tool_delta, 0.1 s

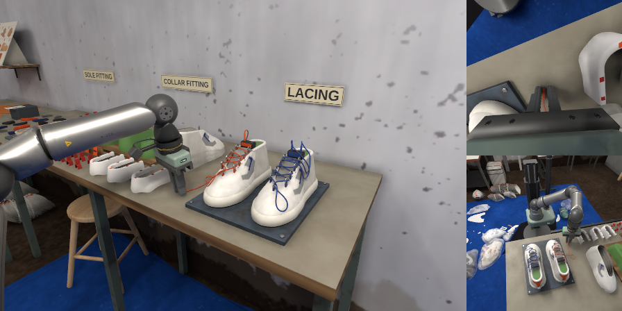R -146 359 677, 11 99 10, -66 0 75, 13. Base. Camera 374, 0 36 93, 100 0 0

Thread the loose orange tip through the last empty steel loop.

R497500489 B500500500
